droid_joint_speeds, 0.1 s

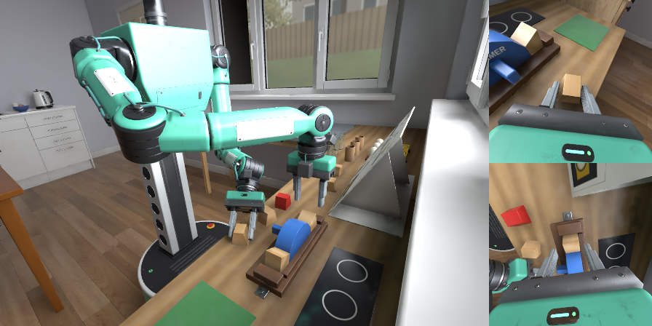R joints 66 16 -78 73 -115 90 -35, 655 -54 102, 0 -4 -100, 100 1 0, 54. L joints 8 -8 -35 87 -152 52 -38, 519 -188 18, 35 -74 -58, -90 -43 0, 43. Torso joints 650. Base. Camera 867 -570 430, -59 72 -37, 79 61 -8

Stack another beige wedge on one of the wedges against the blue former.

[0.00, 0.00, 0.00, 0.00, 0.00, 0.00, 0.00, 0.51, 0.01, -0.01, 0.00, 0.05, -0.03, 0.07, 0.05, 0.69, 0.000, 0.000, 0.000, 0.00]
